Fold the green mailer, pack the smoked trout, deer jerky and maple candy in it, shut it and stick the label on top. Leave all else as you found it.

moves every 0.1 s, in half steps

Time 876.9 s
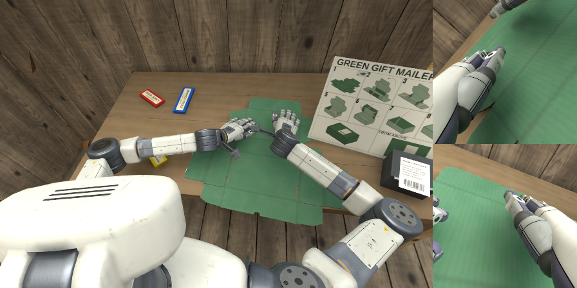C553 R537683399489593535546473585030t555604574i527644597m504653602r482648595l460623585e584649296 L500684390516597519438525426029t555396574i527357597m505347602r483358601l460377585e394643354

R519524469500496500500 L502546501
R523526463500496500500 L501558498
R523522467 L501556498
R520516475 L501556498m500499500r500499498e507524493
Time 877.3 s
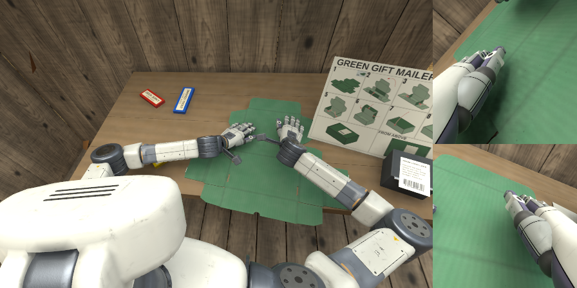C553 R541687392488593535544473586030t555604574i527644597m504653602r482648595l460623585e588649288 L500693390517597520438526426030t555396574i527356596m504345599r482355597l460377585e394649352

R520512484 L498564499m500502503r500501500
R516508493 L496558502m501504506r500504504
L490548505i501505506m501506509r501505505
L486542508t499500501i501506508m501507510r501505505
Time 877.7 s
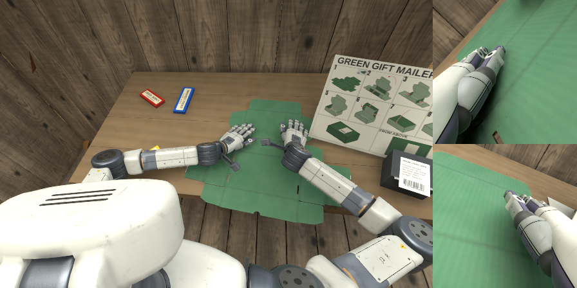C553 R544688389488593535544473585030t555604574i527644597m504653602r482648595l460623585e590648285 L500697391521594526439533428035t555396573i527352590m504341594r482351592l460376584e393653350

L484540507i500507509m501509511r500506506
R508504503 L485540505483500513500i500508510m500510512r499506506
R514504500 Li499508510m499511513r499507506
R518504497 Li499509511l499501501
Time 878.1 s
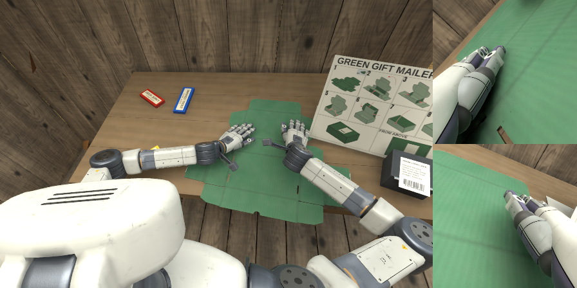C553 R545688389488593535544473585030t555604574i527644597m504653602r482648595l460623585e591648284 L499697391521594526437533429034t556396574i528352590m505341595r483351592l461376584e392652350

R519504496 Li498510512r498507505
R522504495 Lt499500502i498509511m499512514r498506505
R525504494 Lm499513515r498506507
R527504495l496501498 Li498510512m499514515r498507508l499502502
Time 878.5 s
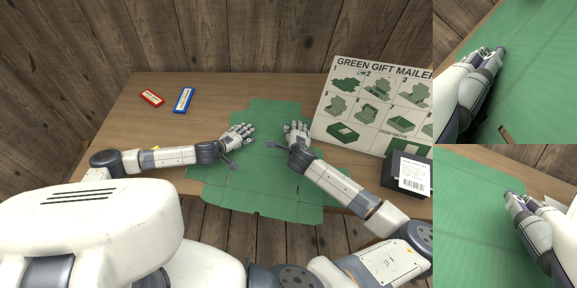C553 R547688387488593535543473586030t555604574i527644597m504653602r482648595l466622587e592646282 L499697391521594525437533430035t555396574i528352590m505341594r483352591l461376584e392652350

R530504493l492502497 Lt500501501m498517518r498507509
R533504492l489502497 Li497511513m498518519r498508509l498502502
R538506493l487503496 L489542503t500500501i497512514m498518519r498508510l498502502
R536506495l486503496 Li497513514m498519520
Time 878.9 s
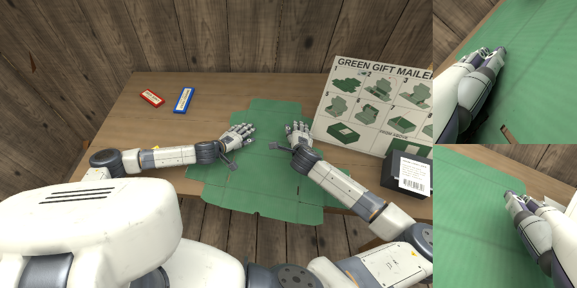C553 R549688386488593534540473588030t555604574i527644597m504653602r482648595l470620589e593645279 L500696391521594525436533430035t556397575i528352592m506342595r483352592l460377585e392652351

Rl484503495 Li496515516m497520520r497509510l499502502
Rl483502495 Lt501500500i496515516m497520520r497509510
Rl482502495 Lt500500499i495515516m497521521r496509510
Rl481504493 Li495516516r496509511
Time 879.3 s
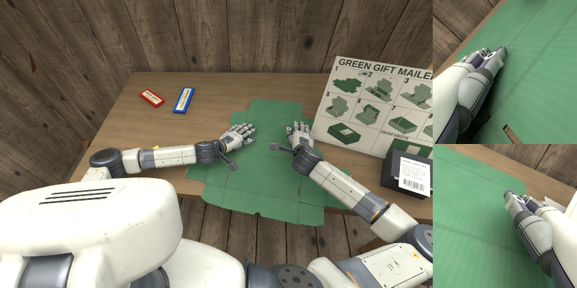C553 R549688385488593534539473588030t555604574i527644597m504653602r482648595l470619589e593645279 L500696391521594526436533431034t557397575i529354593m506343597r483353594l459378586e392652351

Rl480504492 Lt497499499m496522521r496509511
Rl478504491 Lt498499500m496521520
Rl477504490 Lt499499500i494516516m496522521r496511512l501499499
Rl477506489 Lt501500500i494517516m496523521
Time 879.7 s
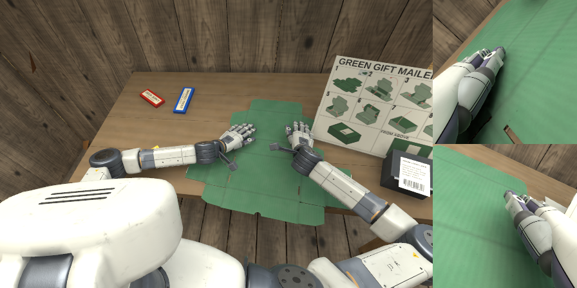C553 R549688385488593534539473588030t555604574i527644597m504653602r482648595l469621587e593645279 L500696391522594526436534431032t555396574i528355594m505344598r483354596l459379587e392652351

Rl476505489 Lm496524521r496510510
Rl476503490 Lt501500500r496509509
Rl475502491 Li494517516m495524521
Rl475500492 Li494518516m495524521r496509509
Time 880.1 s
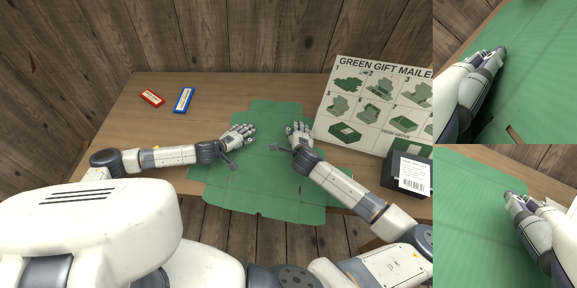C553 R549689385488593534538473588030t555604574i527644597m504653602r482648595l467625583e593645279 L500695391522594526436534431031t556396574i528356596m505345600r483355598l460378586e392652351

Rl477501492 Lm495525521
Lt499500500r496509508
Rl476501491 Li494518516
Rl475501490 Lm495526521r496509508
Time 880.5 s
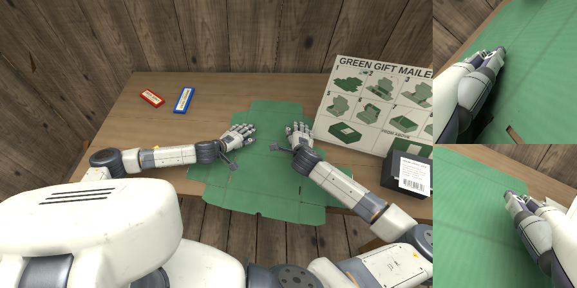C553 R549689385488593534538473588030t555604574i527644597m504653602r482648595l467624584e593645279 L501695391522594526435534432031t555396574i527356596m505345600r482356598l460378586e392652351

Rl475501491 Li494519516
Rl475501492
Rl475501492 Lm496526521
Lr496508508
Lm496526521
Rl475501491
Rl475500492 Lm496527521r497507507
hold
Rl475500492
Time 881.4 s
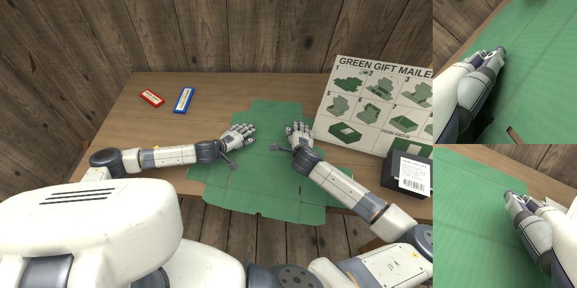C553 R549689385488593534538473588030t555604574i527644597m504653602r482648595l467625583e593645279 L501695391522594526435534432030t555396574i527357597m504346601r482356599l460378586e392652351

Lm496527522
Lr497506506
hold
hold
hold
hold
Lm496528522r497505505
hold
hold
Rl474500492
hold
Lm495529522
Lr497504504
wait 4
Lr498503503
Rl474501491
R533504500 L478554505i494517515
R539504498 L475554506
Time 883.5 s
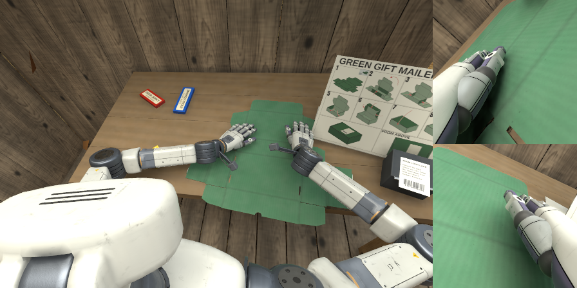C553 R549689385488593534539472588030t555604574i527644597m504653602r482648595l467624584e593645279 L501695391522594526435534432030t555396574i527357597m504346601r482356598l460378586e392652351

R542504498 L473556509
R545504495 L470556510i494518516
R545504495 L469556511
R548504495 L469556511
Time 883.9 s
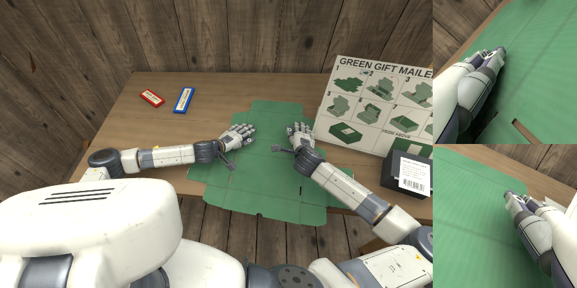C553 R550688384488593534537473589030t555604574i527644597m504653602r482648595l469624585e594644277 L500696391523594526434534433031t555396574i528356596m507345600r482355597l460378586e391652351

R551504494 L468556513m492530523
R554504493 L465556514480484513500i492519517m491530523
R547506496 L470556514m490530523
Rl472501490 Li491519517m489530523r499503503
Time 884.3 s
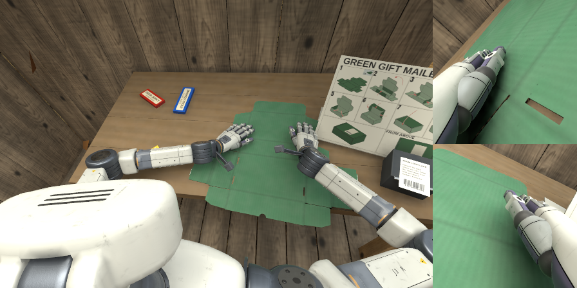C553 R552688383488593534537472589030t555604574i527644597m504653602r482648594l469624585e595643275 L498696392523594526434535433030t555396574i528356596m508346601r482355598l460378586e389652350

hold
Li491519516m488530523
Rl472501491
R537506502 Li490520516m487530522
R530506505 L475556513
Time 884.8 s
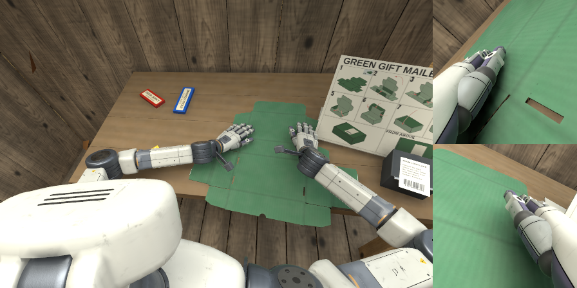C553 R552688383489593534537472589030t555604574i527644597m504653602r482648595l469624584e595643276 L498696392523594526434535433030t555396574i528356596m508346601r482356598l460378586e389652350

R524504508 Lm486530522
R517504511 Lm486530522r500502503
R513504513 Lm486529522
R509504515l475500492e497502508 Lm486529522
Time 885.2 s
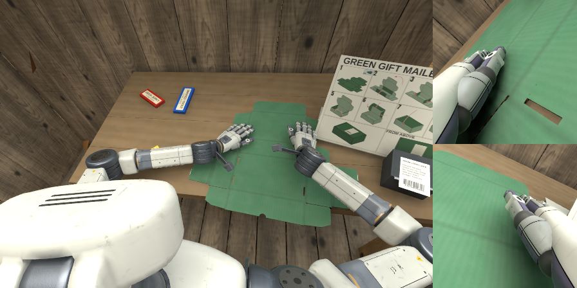C553 R551688384489593534539472588030t555604574i527644597m504653602r482648595l461625583e594644278 L498696392523594526434535433030t555396574i527357597m507346602r481356598l460378586e389652350

R508504514l477499492e496502510 Lm485529522r501501501
R506506513e497502508 Lr501503503
R502506515l482498493 L474554515i491520517r501502502
R491500522l486499494 L472550515m486530522r502502502
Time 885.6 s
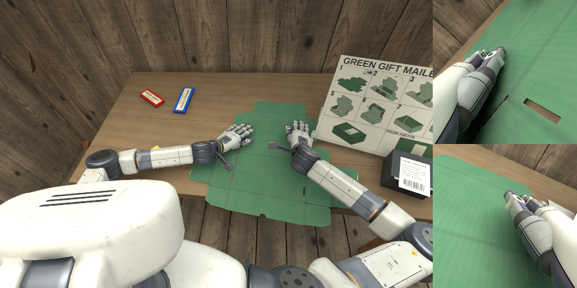C553 R548688386489593535540472587030t555604574i527644597m504653602r482648595l450624581e593645281 L498696391523594527434535433030t555396574i526356596m505346602r481356598l460378586e389652350

R478496531l490500495 L468544518
R466492535l496500497 L467538519m487530521
R459490536l500501498 L468534518i493519516r501501501
R456488536l503500501 L472532515m490527519r501499499
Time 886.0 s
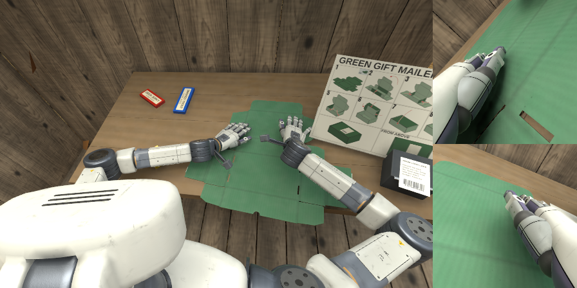C553 R542685392488593535544473586030t555604574i527644597m504653602r482648595l440623577e589648288 L496695393522594526435534432027t555396574i521359600m499350605r483357600l460378586e387651350

R459492536l513499507 L475526513i496517513m491526518r500498498
R473498524l515500506 L479506511i499517513m492525517
R488500511l512500505 L483482508i500515512m494524516r499499499e507460516
Rl507500503 L488464504i502514510m496521513
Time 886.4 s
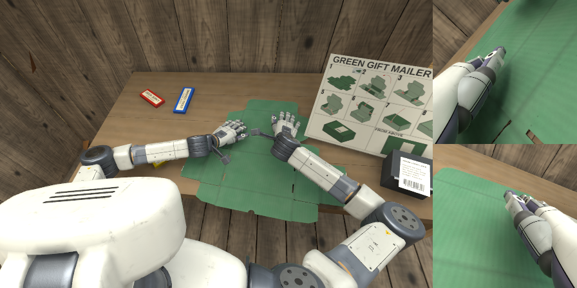C553 R536684396488593535544473586030t555604574i527644597m504653602r482648595l456624583e585650294 L493691394519595523436530429017t555396574i519369608m495359613r483355598l460378586e386647351

Rl504499502 L488458504487496509500i502508506m498516510
L468470518491508506500i504496497m500510506
Rl501500500 L445486532495522504500i505486490m501502502
L431498539497530501500i504486489m506482489
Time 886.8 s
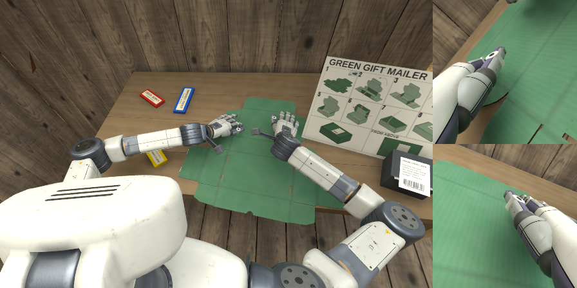C553 R536684397488593535544473586030t555604574i527644597m504653602r482648595l460623585e585650294 L487685397517597518431525432010t555396574i524370609m494373622r482355597l460378586e381639352

L429500538497532501500i502491492m507477484
L430500541497532501500i501493493m508482486
L431500539498532499500i501494494m506490490
L430500541500532500500
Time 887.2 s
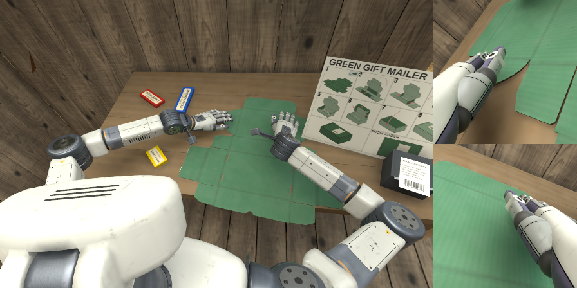C553 R536684397488593535544473586030t555604574i527644597m504653602r482648595l460623585e585650294 L472685405520597513417524450028t555396574i526358598m503350605r482355597l460378586e370632350

L430500541500532500500m501497497
L431500539500534500500
R500502500 L438502535498532499500
L460500522500522500500
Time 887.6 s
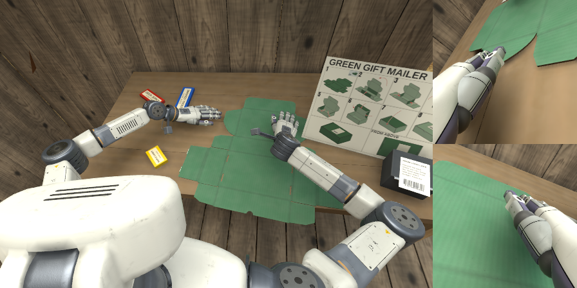C553 R536684397488593535544473586030t555604574i527644597m504653602r482648595l460623585e585650294 L458684413523597508408524470030t555396574i527356597m504346602r482355597l460378586e367636348

hold
hold
L501502498500500500500
hold
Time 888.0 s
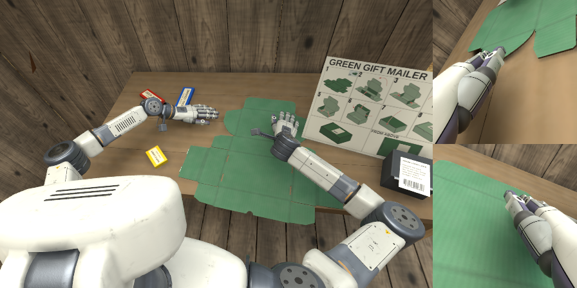C553 R536684396488593535544473586030t555604574i527644597m504653602r482648595l460623585e585650294 L456684414523597507407524474030t555396574i527356597m504347602r482355597l460378586e367637348

L500502500
hold
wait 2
L503502499
hold
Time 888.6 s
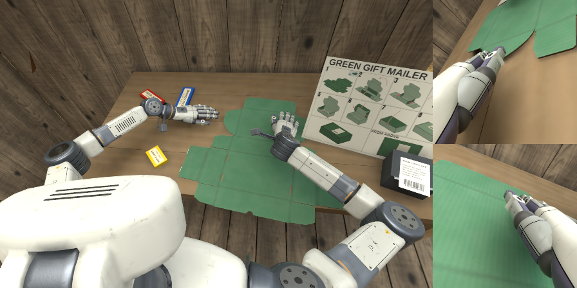C553 R536684397488593535544473586030t555604574i527644597m504653602r482648595l460623585e585650294 L457684414523597507407524473030t555396574i527356597m504347602r482355597l460378586e367637348

hold
hold
R496500472499492494500 L498504522500510500500
R492500441497484489500 L496510545500522500500
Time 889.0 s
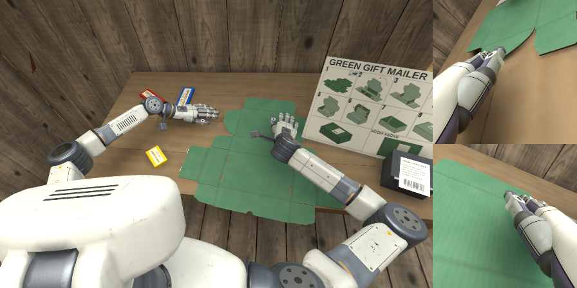C553 R535684393489593534540473587030t555604574i527644597m504653602r482648595l460623585e586649293 L456685417523597506405524478030t555396574i527356597m504347602r482355597l460378586e369637348

R492502426495482485500e529480457 L497512554500528500500
R491502428495484485500e527478460 L498512553500528500500
R491500435497484486500 L497512546500524500500
R492500441497484489500 L498512541500520500500
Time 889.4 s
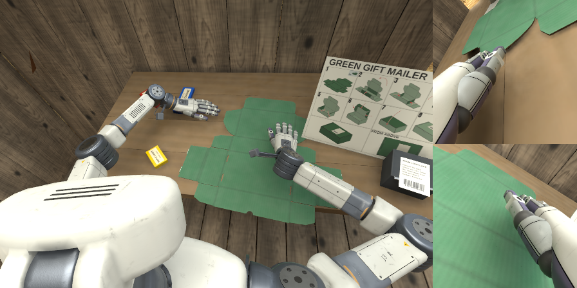C553 R534684378495595531527471592030t555604574i527644597m504653602r482648595l460623585e591645285 L456688427525597501403525496030t555396574i527356597m504347602r482355597l460378586e387639354

R492500441495486490500 L501514532502514501500
R491500435496484488500 L508518517502508501500
R490504433497484486500 L510522506501504503500
R490510437496486488500 L512522500
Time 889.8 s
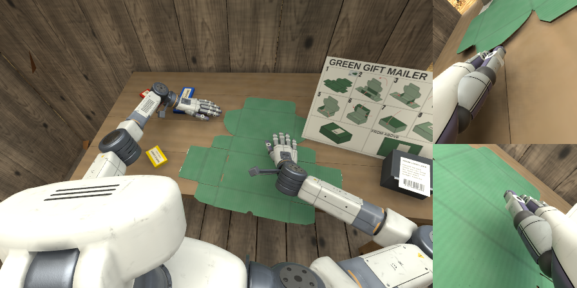C553 R532685365501596529514471595030t555604574i527644597m504653602r482648595l460623585e595642277 L458692430524597500403524502030t555396574i527356597m504347602r482355597l460378586e407637356

R492516448496488491500 L513518499
R495526466 L507512500
R496534481
R496536488498500499500
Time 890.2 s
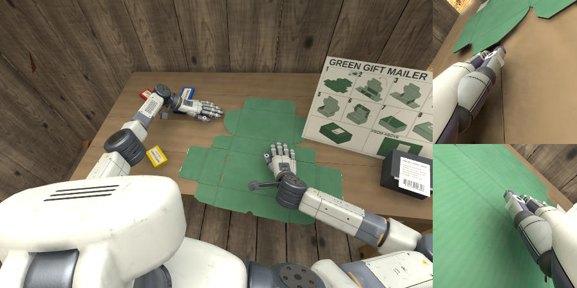C553 R531690358502596528509472596030t555604574i527644597m504653602r482648595l460623585e596642272 L459693430524597500403524502030t555396574i527356597m504346602r482355597l460378586e411637356

R496536491e497508501
R498536492
R498530492 L503500499m501501500
Ri500501499m500500501 L509500501e524494499
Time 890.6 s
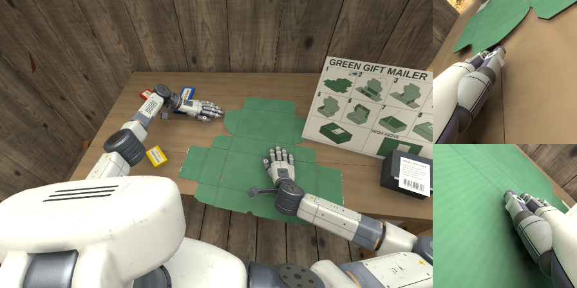C553 R531696357503596529509471595033t555604574i526646593m504657597r482648594l460623585e595644272 L459693429524597500403524502030t555396574i527356597m504347602r482355597l460378586e411637356

R499514497m500498503r500499501 L514502500m500500499e532494499
Rm500497504 L520502498e515498498
Ri501497503m500495506l500500499 L517502499500500500500e498502499
Ri501497504m500493509r500497504 L515502498m500501502e504502500
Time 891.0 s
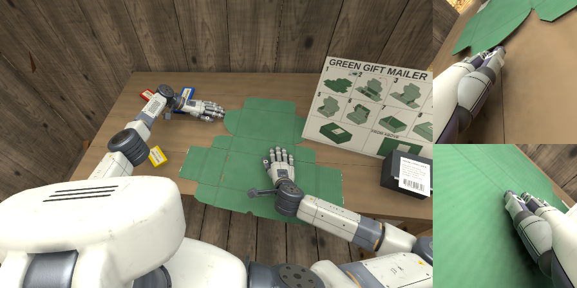C553 R531696357503595530509470595034t555604574i526647593m504658596r482648593l460623585e595644271 L462694429524597500403524502030t555396574i527356597m504347602r482355597l460378586e414636356

Ri501496504r500496505l501500500 L518500497
Ri501495505m501494508r500495505l500500501 L521500497i500501501m500500501
Rm501493509l500500501 L520500498i500501500m501500500
Ri501495505m501491510r500494506 L518502497m501499499
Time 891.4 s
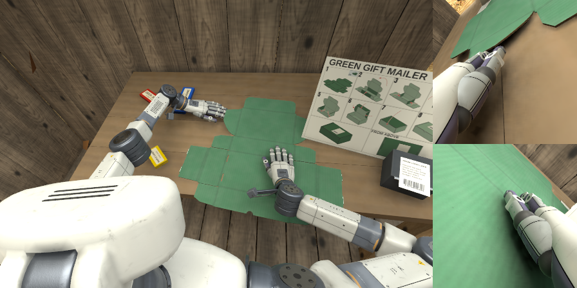C553 R531696357503595530509470595032t555604574i527645594m504657598r482647595l460623585e595644271 L465693429524597500403524502029t555396574i526358599m504347603r482355597l460378586e415636356

Ri501493507m501491510r500495505l500500499 L518502497i501499498
Ri501493507l500501498
Ri500494507l500500499 Li501497498
Rm501492509r501497504l500500501
